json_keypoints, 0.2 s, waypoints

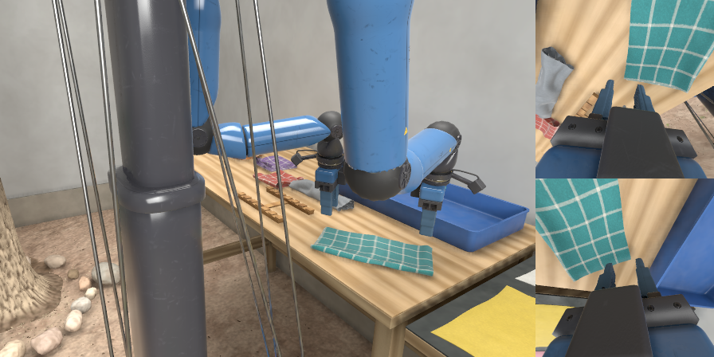R 503 -76 71, 13 8 -99, 85 50 16, 38. L 379 137 71, 13 8 -99, -85 -49 -16, 38. Base. Camera -290 -582 478, 52 79 -32, 84 -54 1
{"right": {"points": [486.7, -85.5, 189.7, 478.2, -90.4, 66.6, 527.5, -61.6, 75.7]}, "left": {"points": [362.6, 126.9, 189.9, 354.2, 122.5, 66.8, 403.3, 150.9, 75.9]}, "base": [0.0, 0.0, 0.000]}

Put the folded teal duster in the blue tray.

{"right": {"points": [482.1, -88.8, 190.6, 472.5, -93.8, 67.6, 523.1, -67.2, 76.2]}, "left": {"points": [369.2, 122.7, 190.6, 360.6, 118.6, 67.6, 410.9, 144.9, 76.6]}, "base": [0.0, 0.1, 0.000]}
